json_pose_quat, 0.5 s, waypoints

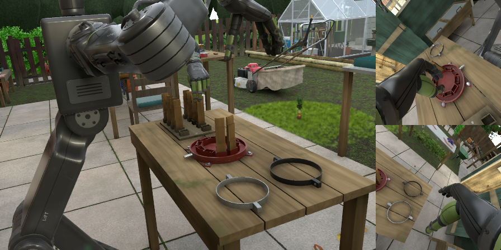R 378 -332 1186, 0 0 -100, 100 0 0, 96, tips 15 -12 123, 21 106 124, 4 106 125, -13 107 122, -28 104 102. L 436 150 966, 0 -5 -100, 18 98 -5, 17, tips 15 -31 125, 24 -62 126, 7 -63 125, -10 -40 66, -22 -39 59. Base. Camera -54 -1004 1286, 34 88 -32, 92 -38 -8
{"right": {"position": [0.378, -0.332, 1.186], "rotation": [0.001, -0.707, -0.707, 0.000], "gripper": 0.096, "thumb": [0.015, -0.012, 0.123], "index": [0.021, 0.106, 0.124], "middle": [0.004, 0.106, 0.125], "ring": [-0.013, 0.107, 0.122], "little": [-0.028, 0.104, 0.102]}, "left": {"position": [0.436, 0.150, 0.966], "rotation": [0.002, 0.093, 0.995, -0.023], "gripper": 0.017, "thumb": [0.015, -0.031, 0.125], "index": [0.024, -0.062, 0.126], "middle": [0.007, -0.063, 0.125], "ring": [-0.010, -0.040, 0.066], "little": [-0.022, -0.039, 0.059]}, "base": [0.000, 0.000, 0.000]}

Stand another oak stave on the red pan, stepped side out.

{"right": {"position": [0.377, -0.331, 1.186], "rotation": [0.001, -0.707, -0.707, 0.001]}, "left": {"position": [0.420, 0.328, 0.952], "rotation": [-0.005, 0.008, 1.000, -0.023], "index": [0.024, -0.063, 0.126], "ring": [-0.010, -0.040, 0.065], "little": [-0.021, -0.039, 0.059]}}
